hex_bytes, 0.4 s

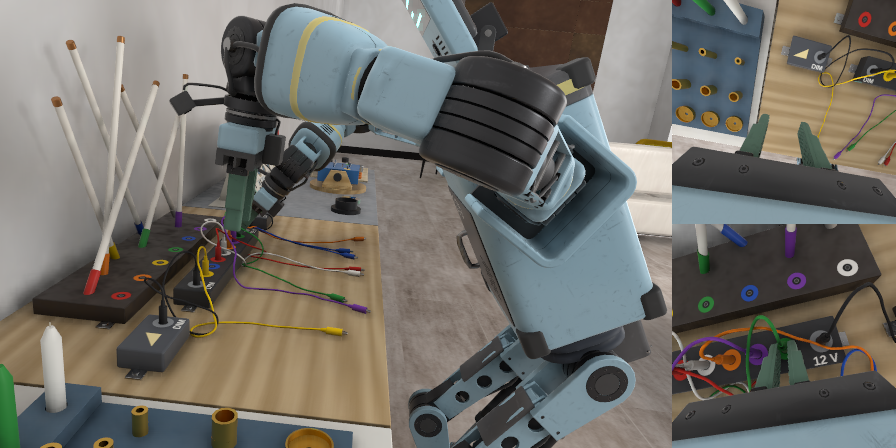R -203 363 1179, -58 81 4, 7 0 100, 12. L -113 179 629, -9 100 0, 7 1 100, 41. Base. Camera 421, 2 27 96, 100 -9 0

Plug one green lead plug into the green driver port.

8007FC7F7800800800FFF800800800800800800A03800800800
